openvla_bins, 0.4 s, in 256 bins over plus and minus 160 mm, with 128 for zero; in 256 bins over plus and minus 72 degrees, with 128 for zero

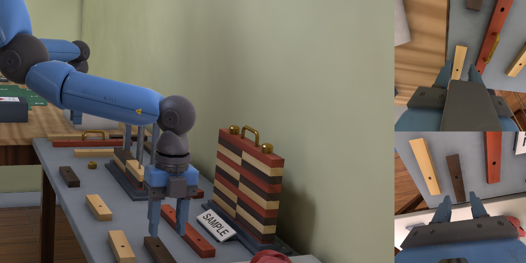R -58 187 1142, -9 97 23, 93 0 36, 44. L -405 -42 1976, -8 97 23, 35 24 -90, 44. Base. Camera 520, 9 -97 -23

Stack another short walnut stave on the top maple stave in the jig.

125 152 133 128 128 128 119 128 128 128 128 128 128 119 128 128 128
